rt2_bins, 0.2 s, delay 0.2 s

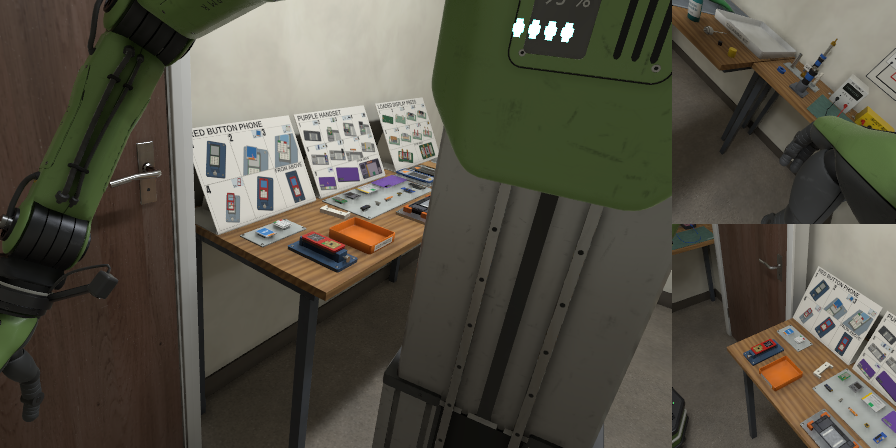R 242 -460 134, 0 0 -100, 100 9 0, 58, tips 15 10 124, 21 83 125, 4 83 125, -12 84 122. Base. Camera 414 5 584, -82 -40 -40, -47 88 10

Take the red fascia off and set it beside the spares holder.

0 126 128 129 128 127 128 102 128 128 128 128 128 128 128 128 128 128 128 128 106 128 129
